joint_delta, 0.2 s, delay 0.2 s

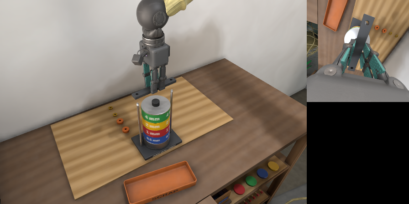R joints 153 33 25 111 135 63 -8, 672 -251 298, 0 0 -100, 70 -72 0, 24. Torso joints 596. Base. Camera 552 348 748, 16 -74 -65, -98 -18 -3

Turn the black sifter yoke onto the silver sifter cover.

R490491490512496472541489 B500500500
